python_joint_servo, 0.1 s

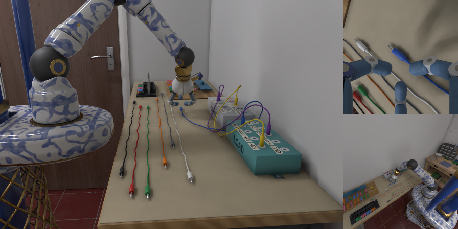R joints -43 42 -31 106 74 52 55, 494 288 892, 2 54 -84, -2 -84 -54, 28, tips 0 -22 133, 19 11 133, -19 11 132. Torso joints 539. Base. Camera 361 -862 1215, 8 95 -31, 100 -8 0
arm.servo_j([-0.752, 0.733, -0.533, 1.847, 1.296, 0.907, 0.967])
arm.gripper.move(0.028)
arm.move_thumb(0.000, -0.022, 0.133)
arm.move_index(0.019, 0.011, 0.133)
arm.move_middle(-0.019, 0.011, 0.132)
torso.move(0.539)
base.move(0.000, 0.000, 0.000)

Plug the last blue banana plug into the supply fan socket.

arm.servo_j([-0.739, 0.746, -0.520, 1.853, 1.324, 0.902, 0.943])
arm.move_thumb(0.000, -0.022, 0.132)
arm.move_middle(-0.019, 0.011, 0.133)
